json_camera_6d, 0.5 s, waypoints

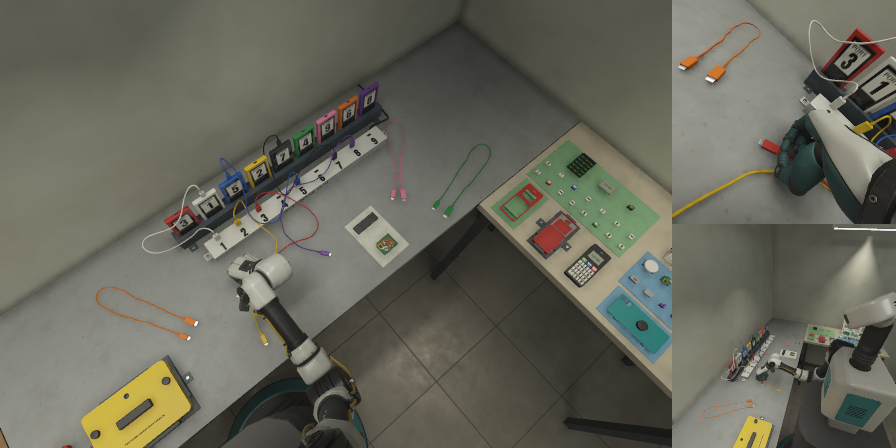R -262 172 1165, -8 49 87, -86 -47 19, 0, tips 17 35 106, 20 49 108, 7 44 70, -10 41 62, -21 39 56. Base. Camera 1143, 1 -38 -93
{"arm": {"position": [-0.262, 0.172, 1.165], "rotation": [-0.503, 0.734, -0.457, -0.861, -0.474, 0.186], "gripper": 0.000, "thumb": [0.017, 0.035, 0.106], "index": [0.020, 0.049, 0.108], "middle": [0.007, 0.044, 0.070], "ring": [-0.010, 0.041, 0.062], "little": [-0.021, 0.039, 0.056]}, "base": [0.000, 0.000, 0.000]}

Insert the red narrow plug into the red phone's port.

{"arm": {"position": [-0.254, 0.147, 1.141], "rotation": [-0.502, 0.734, -0.457, -0.861, -0.474, 0.185], "gripper": 0.000, "thumb": [0.019, 0.048, 0.100], "index": [0.022, 0.038, 0.099], "middle": [0.007, 0.044, 0.065], "ring": [-0.010, 0.042, 0.058], "little": [-0.021, 0.041, 0.054]}, "base": [0.000, 0.000, 0.000]}
